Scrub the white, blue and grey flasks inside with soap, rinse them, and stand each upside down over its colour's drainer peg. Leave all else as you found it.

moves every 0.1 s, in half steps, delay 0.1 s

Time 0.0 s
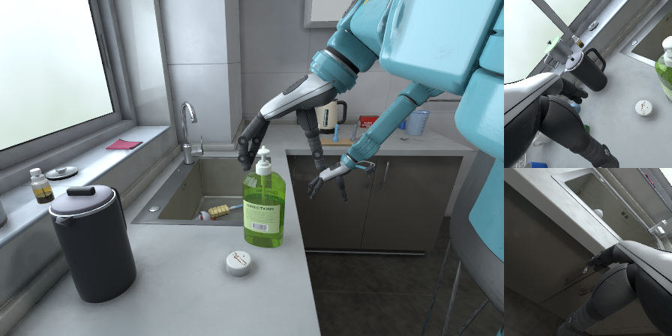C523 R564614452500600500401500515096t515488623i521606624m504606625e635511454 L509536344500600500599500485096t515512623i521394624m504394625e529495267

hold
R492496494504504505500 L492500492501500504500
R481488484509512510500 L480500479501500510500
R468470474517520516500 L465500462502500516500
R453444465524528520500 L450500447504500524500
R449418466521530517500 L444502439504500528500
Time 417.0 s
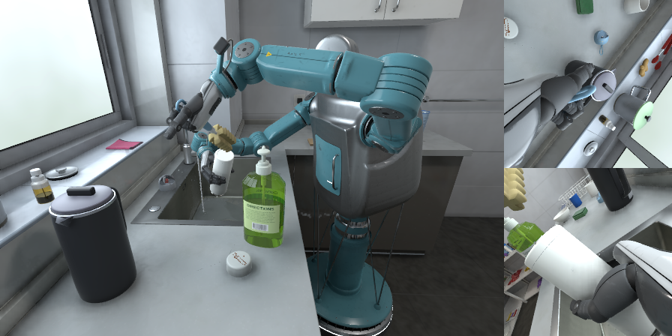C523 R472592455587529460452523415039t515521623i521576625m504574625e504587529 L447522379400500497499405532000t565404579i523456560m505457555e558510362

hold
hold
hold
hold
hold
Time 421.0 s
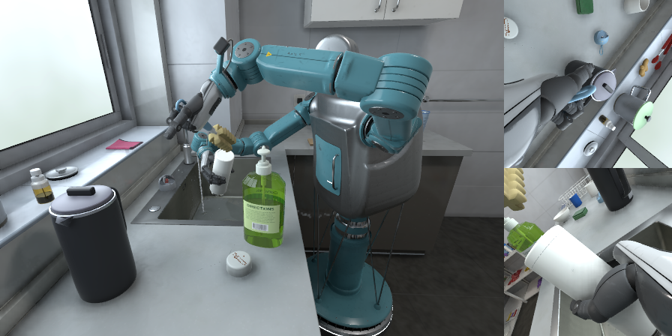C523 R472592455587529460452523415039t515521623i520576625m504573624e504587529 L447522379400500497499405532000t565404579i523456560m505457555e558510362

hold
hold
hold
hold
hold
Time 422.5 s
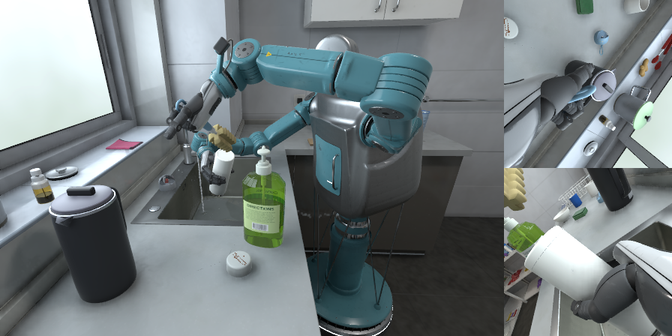C523 R472592455587529460452523415039t514521623i521576625m504574624e504587529 L447522379400500497499405532000t565404579i523456560m505457555e558510362

hold
hold
hold
hold
hold
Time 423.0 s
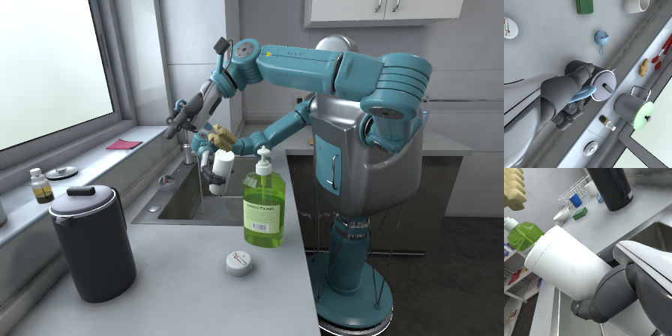C523 R472592455587529460452523415039t514521623i521576625m504574624e504587529 L447522379400500497499405532000t565404579i523456560m505457555e558510362

hold
R513476496507502509500t507536488e495494526
R529450492512502520500e490490540
R544422500514504529500
R549404513514506536500
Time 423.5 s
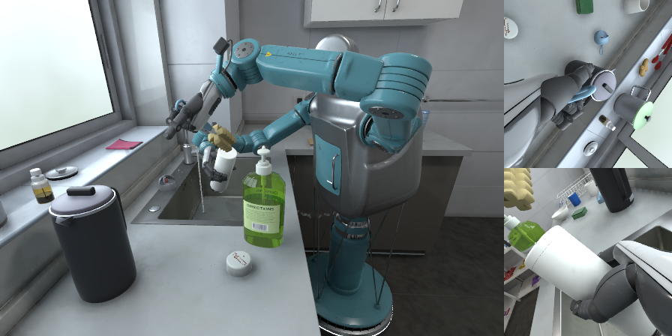C523 R475587455584537460450523416039t515521623i521576625m504574624e503586534 L447522379400500497499405532000t565404579i523456560m505457555e558510362

R548396541508512537500
R543396565501516535500
R536402586494518533500
R530408595490518530500
R528416600487518527500
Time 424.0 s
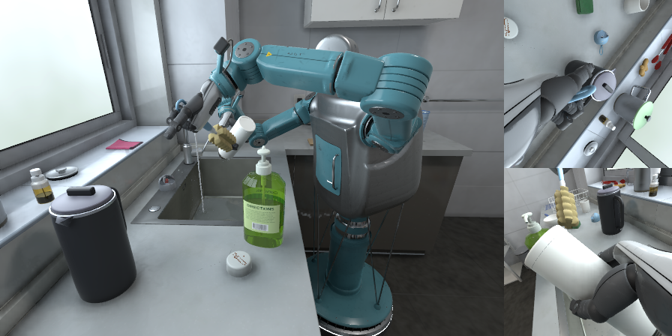C523 R486562467562563454435509425039t516521623i520576625m504573624e501582550 L447522379400500497499405532000t565404579i523456560m505457555e558510362

R525422605484520525500
R524426610482520524500
R524428612480520524500e538498577
R523432614480522524500e544502569
R524436616479522522500e549506563
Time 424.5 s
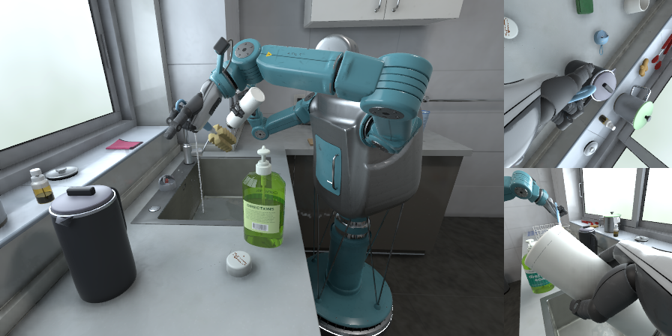C523 R492542494535567434422481440039t516521623i520576625m504573624e508579572 L447522379400500497499405532000t565404579i523456560m505457555e558510362

R526438617479524522500t504536488e547510551
R526440617478526525500e542514538
R528444617478526525500e534516526
R530448618478528525500e527516515
R535452619476530525500e521516507
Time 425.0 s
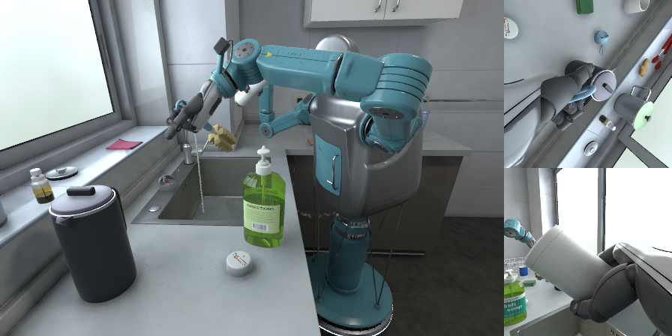C523 R498526523503556417418454466039t515521623i520576625m504573624e520582584 L447522379400500497499405532000t565404579i523456560m505457555e558510362

R537458620476534527500e515514502
R538462622474538528500e510512499
R540468622473540528500e508510498
R542476621473542530500e503510495
R544482621471544531500e505512496
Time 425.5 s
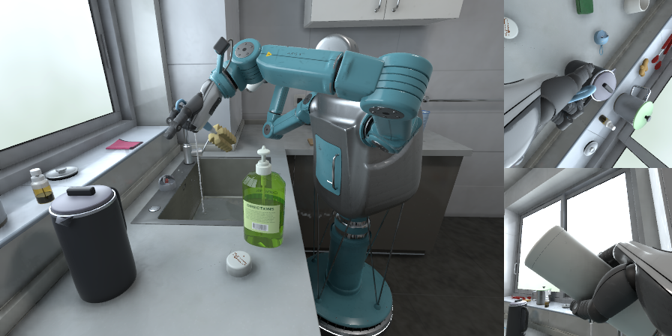C523 R506514554463531412428430505039t515521623i520576625m504573624e523586584 L447522379400500497499405532000t565404579i523456560m505457555e558510362

R547490620471546531500e522524498
R551500619471548531500
R555510618473550530500
R556520613474552532500
R556528605476554532500
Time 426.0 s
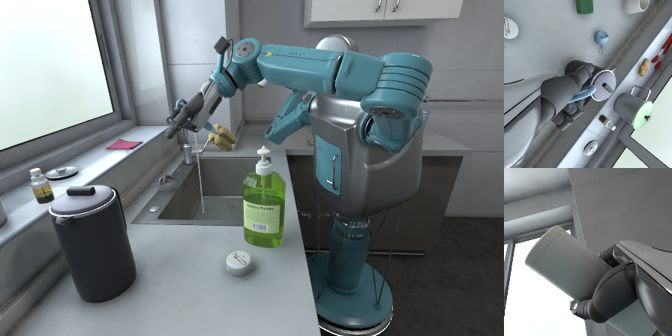C523 R518511586425495434462421549039t515521623i520576625m504573624e526591582 L447522379400500497499405532000t565404579i523456560m505457555e558510362

R556536599477554531500
R557542588482556532500
R555546580484556531500e461498457
R554548568484556531500e454490454
R552548560486558531500e452482453
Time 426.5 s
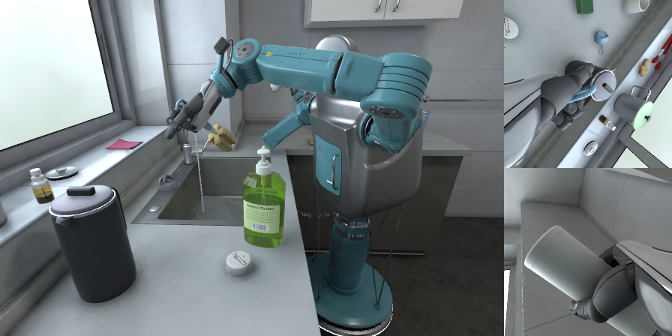C523 R533519612410460480516429569039t515521623i520576625m504573624e520593573 L447522379400500497499405532000t565404579i523456560m505457555e558510362

R549548549488558530500e449474452
R548546539490558530500t503536488m501487495e446462455
R545542529490560530500e447452457
R544538523490560530500e448442462
R544536515489558528500e450432468
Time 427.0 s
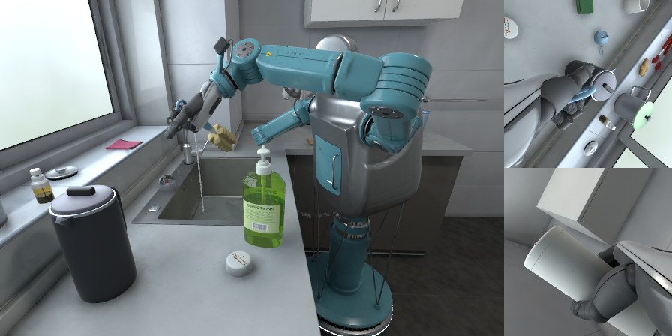C523 R547530625428437530568449553038t514521623i521576625m504573624e506585561 L447522379400500497499405532000t565404579i523456560m505457555e558510362

R543534507487558527500e456424475
R544528500485558527500e462416481
R543524499485558527500e466410489
R542522495483558528500e477404498
R542520493482558526500e483400507
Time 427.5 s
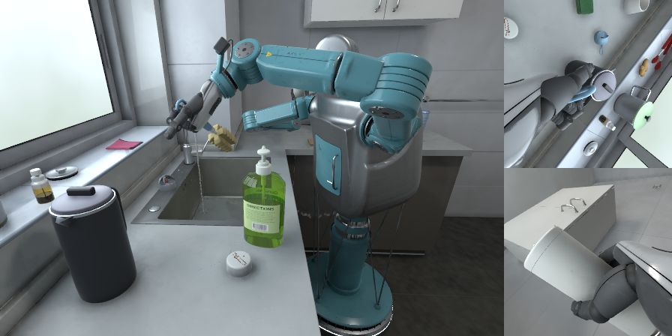C523 R561538628473430566596474512038t513521623i521576625m504574624e495564555 L447522379400500497499405532000t565404579i523456560m505457555e558510362

R543518490480556526500t506536488i499473493e494396516
R542516488478556527500e504396524
R542514486478556527500e515396531
R542514486479556529500
R544512486479556529500
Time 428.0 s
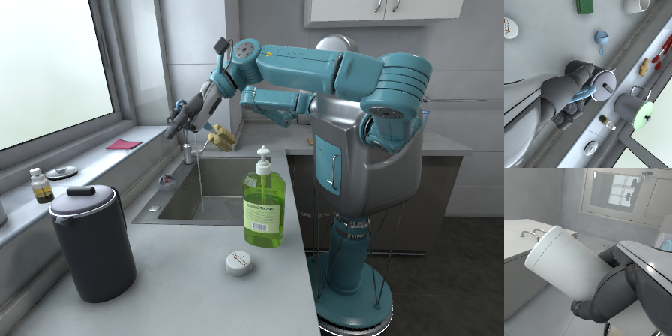C523 R574544626528444578593497464038t514521623i520576624m504573624e494537559 L447522379400500497499405532000t565404579i523456560m505457555e558510362

R544510486477554529500
R544508486477554529500
R541506484477552529500
R542506486476550527500
R538504487478546527500
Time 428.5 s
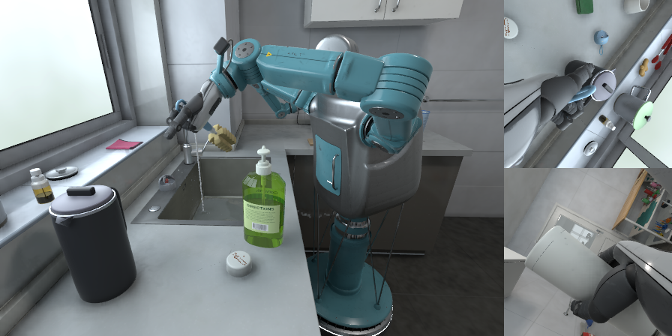C523 R588548621576473559563507422038t514521623i520576624m504574624e506515571 L447522379400500497499405532000t565404579i523456560m505457555e558510362

R530504490483536521500
R521502492488526516500
R511500495494514508500
hold
hold
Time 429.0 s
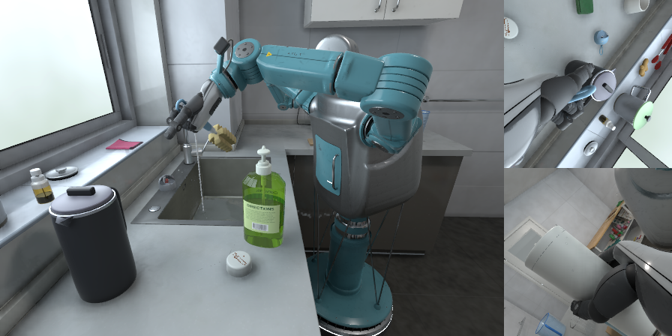C523 R595550618593494536536503407038t514521623i520576624m504574624e516508579 L447522379400500497499405532000t565404579i523456560m505457555e558510362

hold
hold
hold
R500500500
hold
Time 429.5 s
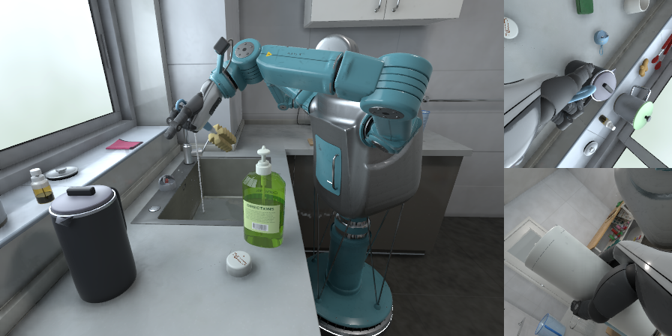C523 R595550617593494536536503407038t514521623i520576624m504574624e515508579 L447522379400500497499405532000t565404579i523456560m505457555e558510362

R500500500498500501500
hold
hold
hold
Rt507536488
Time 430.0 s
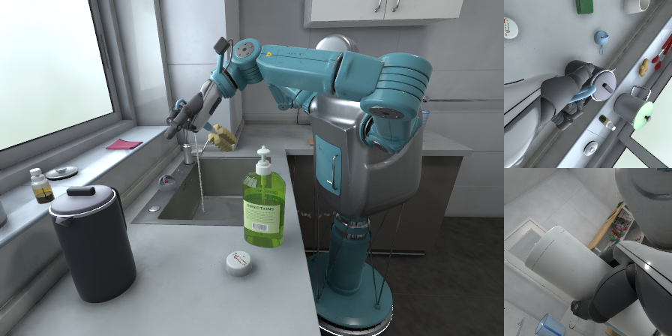C523 R595550617593494536536503407038t514521623i520576624m504574624e516508579 L447522379400500497499405532000t565404579i523456560m505457555e558510362

hold
hold
hold
hold
hold
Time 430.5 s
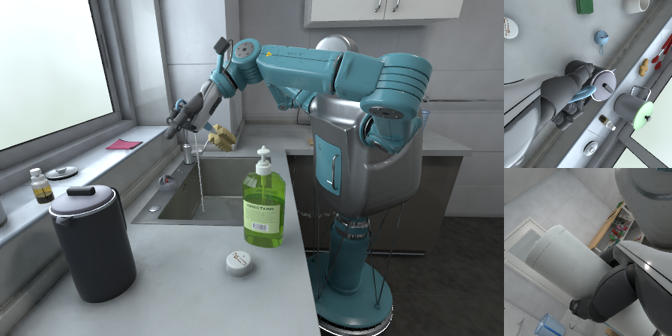C523 R595550617593494536536503407038t516521623i520576624m504573624e516508579 L447522379400500497499405532000t565404579i523456560m505457555e558510362

hold
hold
Rt504536488
hold
hold
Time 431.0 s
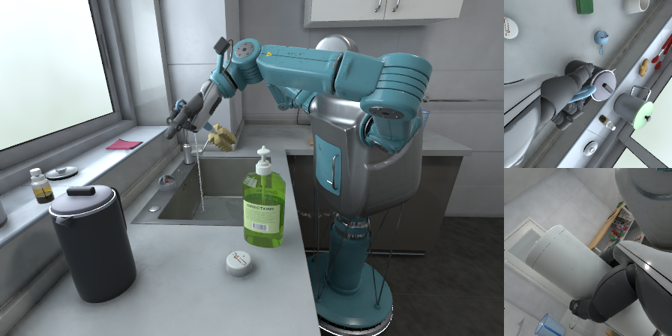C523 R595550617593494536536503407038t516521623i520576624m504573624e516508579 L447522379400500497499405532000t565404579i523456560m505457555e558510362

hold
hold
hold
hold
hold
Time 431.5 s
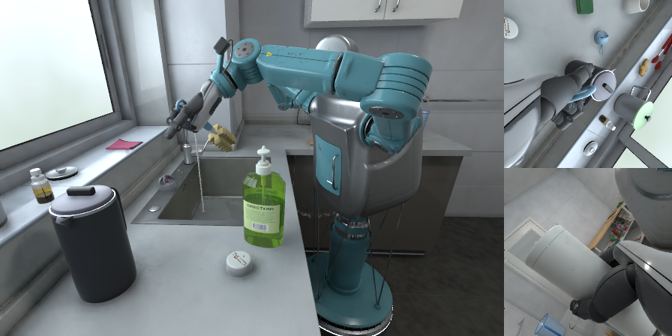C523 R595550617593494536536503407038t515521623i520576624m504573624e516508579 L447522379400500497499405532000t565404579i523456560m505457555e558510362

hold
hold
hold
hold
hold
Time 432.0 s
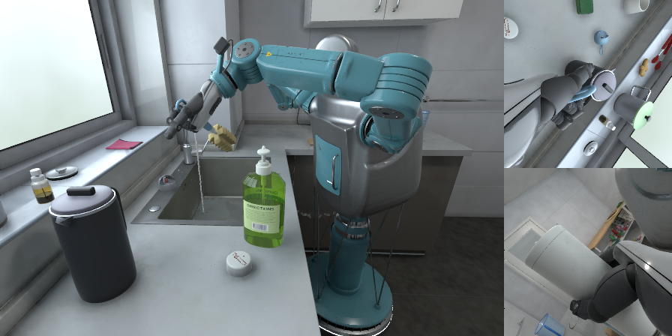C523 R595550617593494536536503407038t515521623i520576624m504573624e516508579 L447522379400500497499405532000t565404579i523456560m505457555e558510362

hold
hold
hold
hold
hold
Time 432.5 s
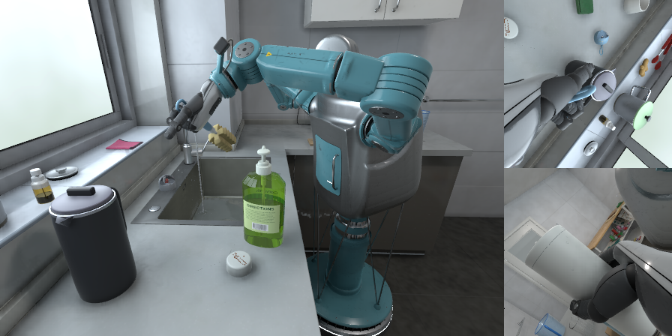C523 R595550617593494536536503407038t515521623i520576624m504573624e516508579 L447522379400500497499405532000t565404579i523456560m505457555e558510362

Rt503536488i500473494
hold
hold
hold
hold
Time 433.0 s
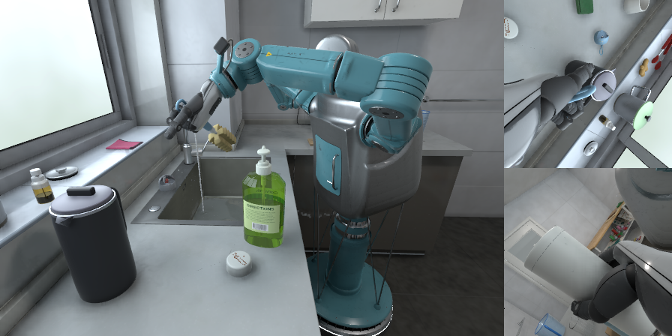C523 R595550617593494536536503407038t513521623i521576625m504574624e516508579 L447522379400500497499405532000t565404579i523456560m505457555e558510362

hold
hold
hold
Rt506536488
hold
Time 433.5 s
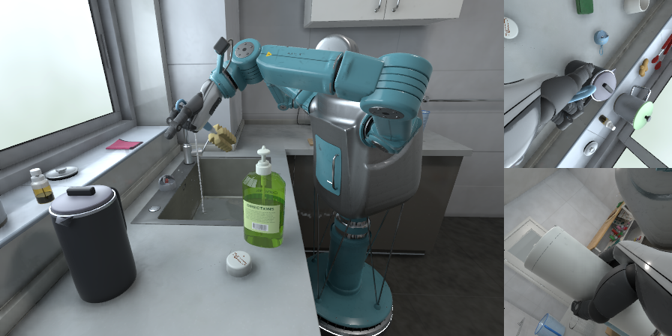C523 R595550617593494536536503407038t513521623i521576625m504574624e516508579 L447522379400500497499405532000t565404579i523456560m505457555e558510362

hold
hold
hold
hold
hold
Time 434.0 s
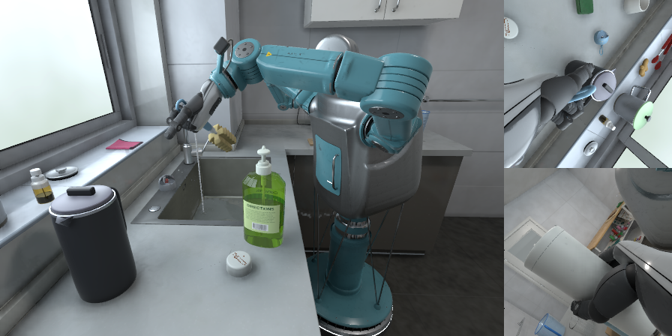C523 R595550617593494536536503407038t514521623i521576625m504574624e516508579 L447522379400500497499405532000t565404579i523456560m505457555e558510362

hold
hold
hold
hold
hold
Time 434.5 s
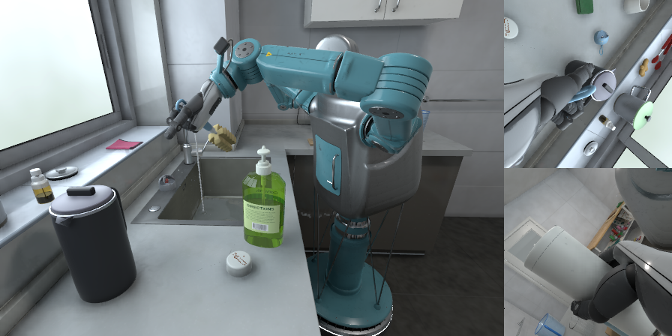C523 R595550617593494536536503407038t514521623i521576625m504574624e516508579 L447522379400500497499405532000t565404579i523456560m505457555e558510362

Rt507536488
hold
hold
hold
hold
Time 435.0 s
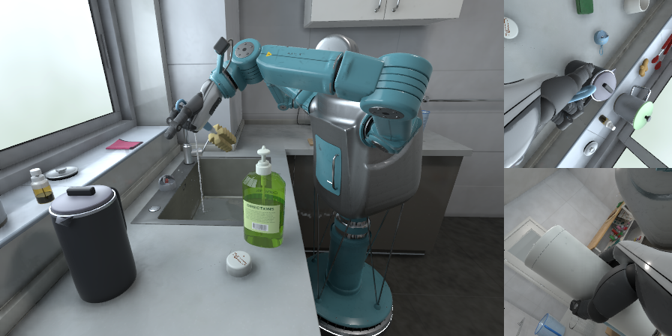C523 R595550617593494536536503407039t515521623i521576625m504573624e516508579 L447522379400500497499405532000t565404579i523456560m505457555e558510362

hold
hold
hold
hold
hold
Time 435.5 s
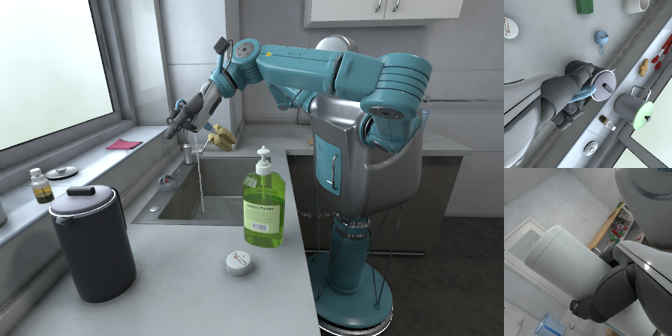C523 R595550617593494536536503407039t515521623i521576625m504573624e516508579 L447522379400500497499405532000t565404579i523456560m505457555e558510362

hold
hold
hold
hold
hold
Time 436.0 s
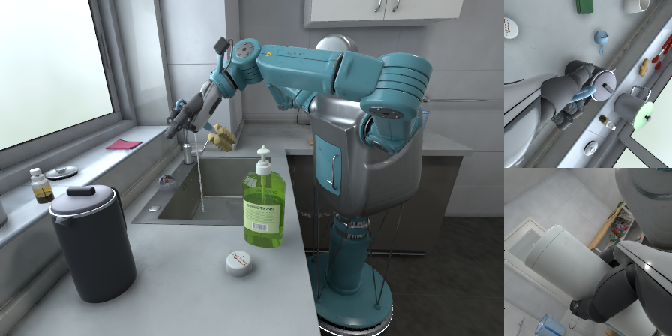C523 R595550617593494536536503407039t515521623i521576625m504573624e516508579 L447522379400500497499405532000t565404579i523456560m505457555e558510362

hold
hold
hold
hold
hold
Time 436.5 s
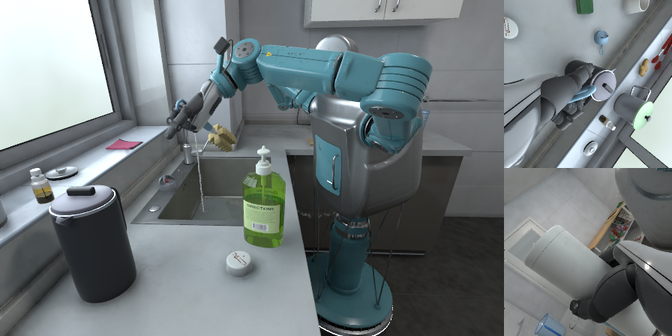C523 R595550617593494536536503407039t515521623i521576625m504573624e516508579 L447522379400500497499405532000t565404579i523456560m505457555e558510362

hold
hold
R499514498
R499532498
R499542498
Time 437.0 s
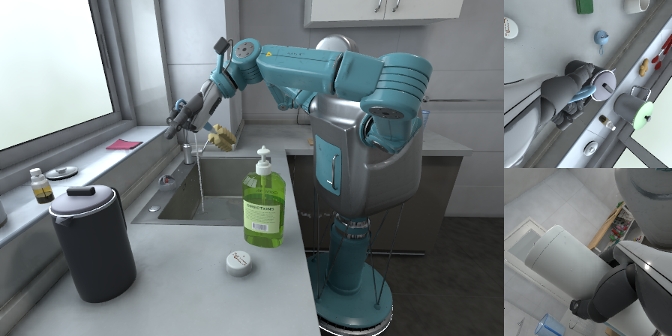C523 R595551617593494536536503407039t515521623i521576625m504573624e516508580 L447522379400500497499405532000t565404579i523456560m505457555e558510362

R500542500t504536488
R500548500
R500556500
R500562500
R500564500
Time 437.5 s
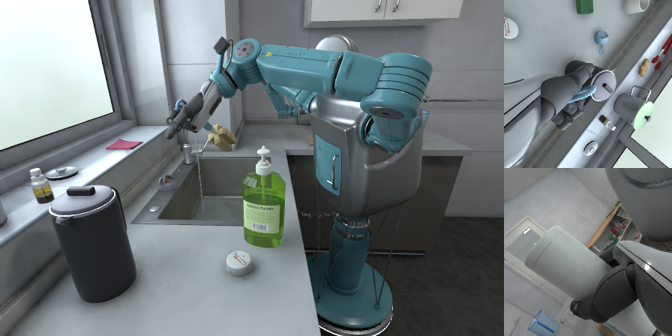C523 R595563617593494536536503407038t515521623i521576625m504573624e516516586 L447522379400500497499405532000t565404579i523456560m505457555e558510362

R500552500
R500538500
R502530499
R502530499
R500528500
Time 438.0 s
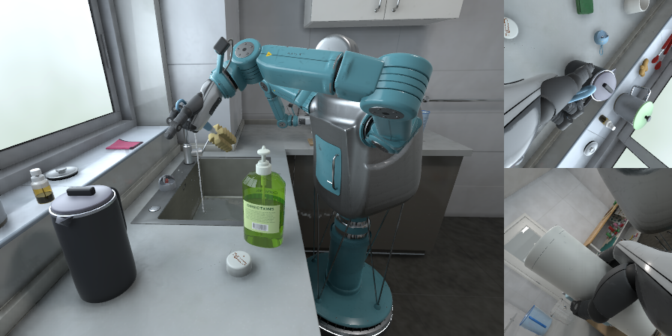C523 R595576617593494536536503407038t514521623i521576625m504573624e519524592 L447522379400500497499405532000t565404579i523456560m505457555e558510362

R500524500
R500516500
hold
hold
hold
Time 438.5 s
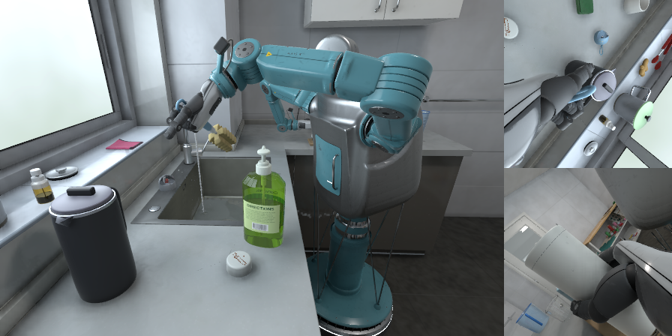C523 R595582617593494536536503407039t514521623i521576625m504574624e520528595 L447522379400500497499405532000t565404579i523456560m505457555e558510362

hold
hold
hold
R499500498t505533490i500475494m500488495
Rt502515497i500489498m500494498
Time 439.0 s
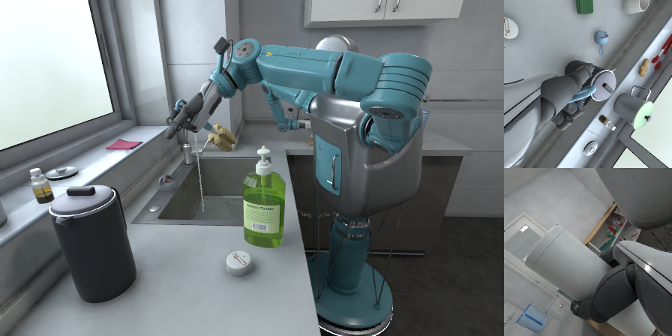C523 R595582617593494536536503407039t514521623i521576625m504574624e520527595 L447522379400500497499405532000t565404579i523456560m505457555e558510362

Rt500499500i499500500m501500500
Ri499501500m500501500
Rt500499500i500501500m500502500
Rt501499500i500502500m500502500
Rt501497500i500503500m500504500
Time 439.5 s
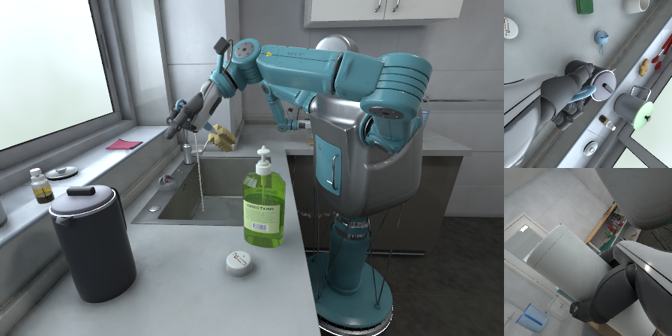C523 R595582617593494536536503407044t514518623i520578624m504575624e520527594 L447522379400500497499405532000t565404579i523456560m505457555e558510362

Rt501489501i500510501m500509501
Rt501483501i501515501m500514501
Rt500482500i501516500m500518500
Rt500489500i501509500m500512500
Ri500502500
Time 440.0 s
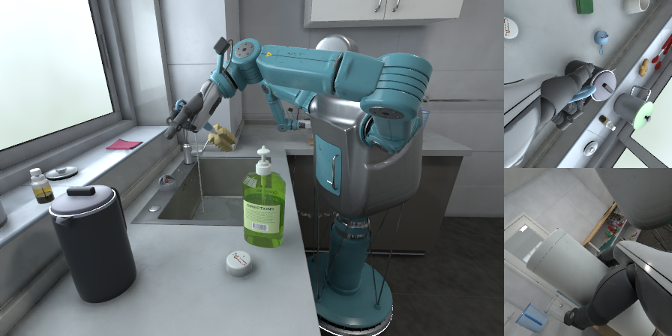C523 R595582617593494536536503407075t515502624i521594626m504591626e520527594 L447522379400500497499405532000t565404579i523456560m505457555e558510362

hold
Ri500499500
hold
hold
hold
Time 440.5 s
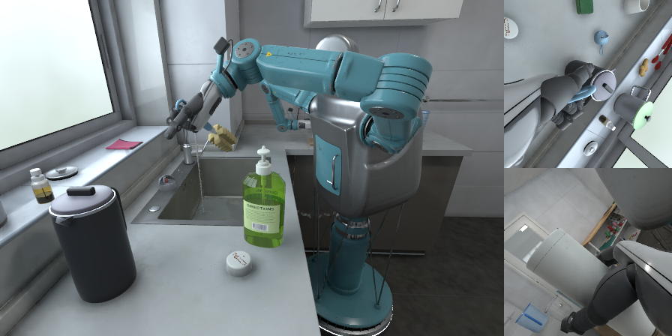C523 R595582617593495536536503407084t515497624i521596625m504596625e520527594 L447522379400500497499405532000t565404579i523456560m505457555e558510362

hold
hold
hold
R498500501
R498500499
